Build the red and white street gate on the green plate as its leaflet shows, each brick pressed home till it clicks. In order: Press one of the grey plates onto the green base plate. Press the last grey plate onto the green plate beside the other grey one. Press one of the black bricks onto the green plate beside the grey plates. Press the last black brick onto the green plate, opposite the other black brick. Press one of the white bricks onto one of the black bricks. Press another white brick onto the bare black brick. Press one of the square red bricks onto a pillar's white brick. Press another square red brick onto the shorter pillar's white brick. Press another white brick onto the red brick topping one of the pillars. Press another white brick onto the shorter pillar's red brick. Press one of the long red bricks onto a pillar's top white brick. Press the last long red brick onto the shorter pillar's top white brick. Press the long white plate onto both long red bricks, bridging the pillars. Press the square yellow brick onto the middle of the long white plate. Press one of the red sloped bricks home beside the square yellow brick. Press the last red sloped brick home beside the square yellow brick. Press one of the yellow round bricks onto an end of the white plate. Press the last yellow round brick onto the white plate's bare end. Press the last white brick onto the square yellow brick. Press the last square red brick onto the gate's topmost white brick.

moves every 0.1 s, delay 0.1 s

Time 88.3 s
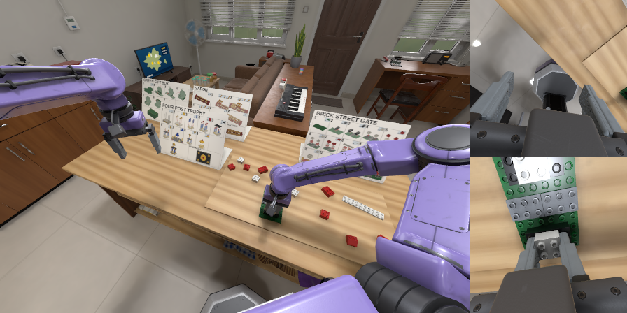C544 R539653329500600500596500471030e601548303 L425584342500600500597500525094e421515259

hold
R499500499500501500500
hold
R499501499
R500505499
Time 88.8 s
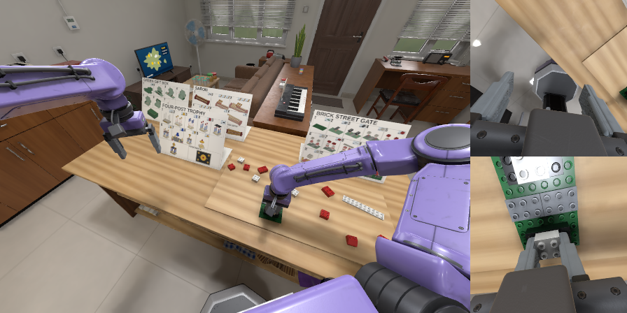C544 R539654328500600500595500470030e601548303 L425584342500600500597500525094e421515259

R500508500
R500511500e499508504
R500512500
hold
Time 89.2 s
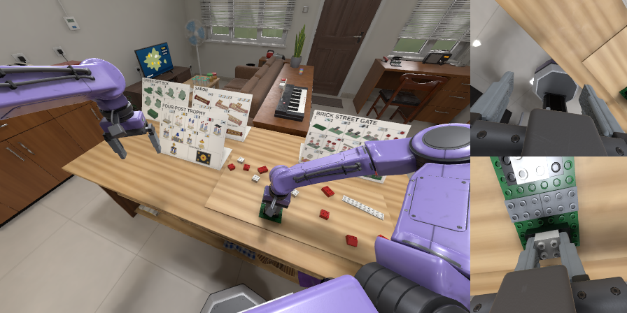C544 R539654329500600501595500470030e600548304 L425584342500600500597500525094e421515259

hold
R500505500
R500501499
R500500499
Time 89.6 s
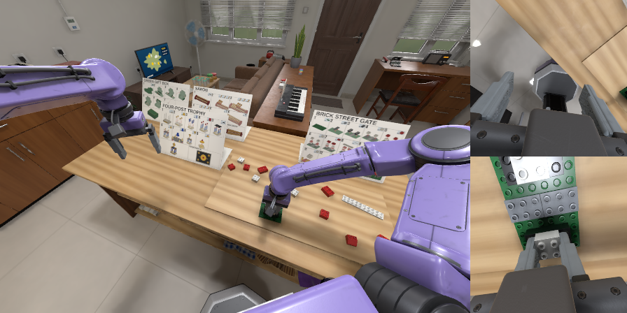C544 R539654329500600501595500470030e601549305 L425584342500600500597500525094e421515259

hold
hold
hold
hold
R500500500
